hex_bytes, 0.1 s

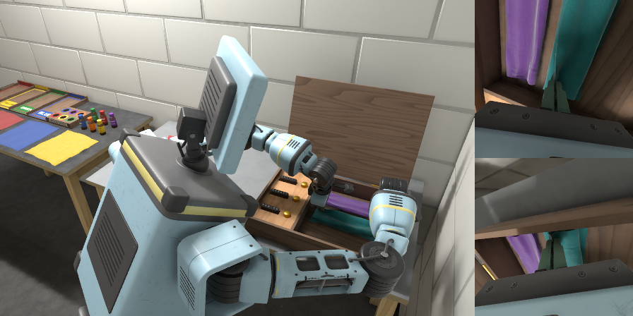R 456 848 823, 12 96 26, -45 28 -85, 2. L 275 849 918, 13 96 25, -45 28 -85, 2. Base. Camera 891, -2 56 83, 100 3 0

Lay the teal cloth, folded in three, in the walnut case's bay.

800800800800800800FFF8037F5806800800800FFF800800800
